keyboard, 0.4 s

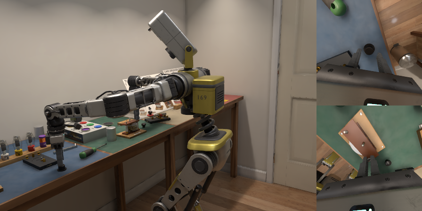R -141 410 1581, 0 100 1, -48 0 88, 9. L -426 457 1105, 0 100 1, 26 1 -97, 46. Base. Camera 501, -1 21 98, 100 4 0

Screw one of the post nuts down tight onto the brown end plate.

R> e48 x9
